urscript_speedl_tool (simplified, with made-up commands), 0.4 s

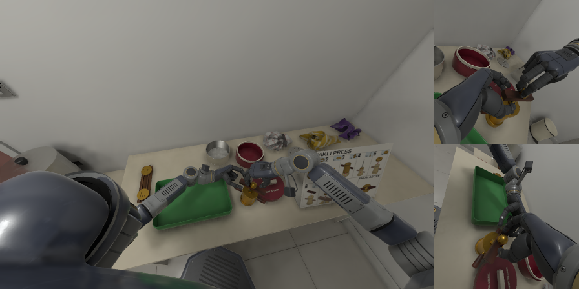R 161 577 281, 1 100 -1, -94 1 35, 39, tips 15 20 124, 24 74 125, 6 74 125, -10 40 66, -21 39 60. L 115 609 307, 83 30 -47, -49 0 -87, 39, tips 15 -20 124, 24 -74 125, 6 -74 125, -10 -40 66, -22 -39 60. Base. Head 20 49. Camera 761, 0 75 66, 100 0 0

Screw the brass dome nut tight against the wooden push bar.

right: speedl(in_tool([0.000, 0.000, 0.000, 0.01, -0.01, -1.84]), a=5)
right: rq_move(151)
right: set_thumb([0.000, 0.000, 0.000])
right: set_index([0.000, 0.000, 0.000])
right: set_middle([0.000, 0.000, 0.000])
right: set_ring([0.000, 0.000, 0.000])
right: set_little([0.000, 0.000, 0.000])
left: speedl(in_tool([0.000, 0.000, 0.000, 0.00, 0.00, 0.00]), a=5)
left: rq_move(149)
left: set_thumb([0.000, 0.000, 0.000])
left: set_index([0.000, 0.000, 0.000])
left: set_middle([0.000, 0.000, 0.000])
left: set_ring([0.000, 0.000, 0.000])
left: set_little([0.000, 0.000, 0.000])
set_base([0.000, 0.000, 0.000])
set_head([0.00, 0.00])
